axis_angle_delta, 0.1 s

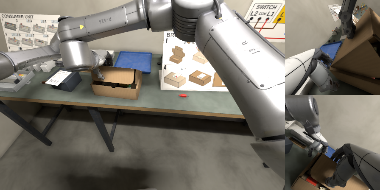R 650 135 148, 29 -7 -96, 93 -22 30, 60, tips 12 12 134, 25 89 136, 6 89 135, -11 89 131. L 775 179 61, -4 -17 -98, -52 84 -12, 55, tips 13 -15 134, 25 -86 136, 6 -87 135, -11 -87 131. Base. Camera 136 -4 508, 68 -6 -73, -9 -100 0

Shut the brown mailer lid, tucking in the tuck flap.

right position: 1.3 -0.3 -1.4; rotation: 0.20 0.98 -0.08 4.1; gripper: 5.9; thumb: 0.0 0.1 0.0; index: 0.0 0.0 0.0; middle: 0.0 0.0 0.0; ring: 0.0 0.0 0.0
left position: 0.0 0.0 0.0; gripper: 5.5; thumb: -0.1 0.0 0.0; index: 0.0 0.0 0.0; middle: 0.0 0.0 0.0; ring: 0.0 0.1 0.0
base: 0.0 0.0 0.0
